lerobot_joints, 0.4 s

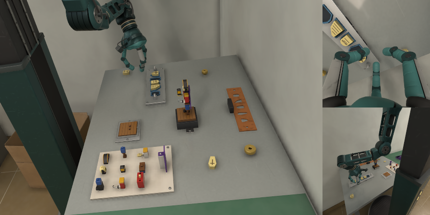R joints -71 3 82 -29 -112 -49, 215 237 69, 1 3 -100, -43 90 2, 36, tips 0 -26 153, 22 13 152, -23 13 152. Torso joints 812. Base. Camera 288 -851 622, -1 81 -58, 99 -8 -12
{"j1.pos": -70.8, "j2.pos": 3.2, "j3.pos": 82.1, "j4.pos": -29.0, "j5.pos": -111.8, "j6.pos": -48.8, "grip.pos": 24, "thumb_x.pos": 0.0, "thumb_y.pos": -26.1, "thumb_z.pos": 152.7, "index_x.pos": 22.3, "index_y.pos": 12.9, "index_z.pos": 152.5, "middle_x.pos": -22.9, "middle_y.pos": 13.2, "middle_z.pos": 152.3, "t1.pos": 811.7, "forward.pos": 0.0, "left.pos": 0.0, "turn_left.pos": 0.0}

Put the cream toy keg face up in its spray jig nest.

{"j1.pos": -81.9, "j2.pos": 12.3, "j3.pos": 68.9, "j4.pos": -19.9, "j5.pos": -112.6, "j6.pos": -30.6, "grip.pos": 24, "thumb_x.pos": 0.0, "thumb_y.pos": -26.5, "thumb_z.pos": 152.6, "index_x.pos": 22.4, "index_y.pos": 13.0, "index_z.pos": 152.4, "middle_x.pos": -22.8, "middle_y.pos": 13.4, "middle_z.pos": 152.2, "t1.pos": 811.7, "forward.pos": -0.1, "left.pos": 0.0, "turn_left.pos": 0.0}
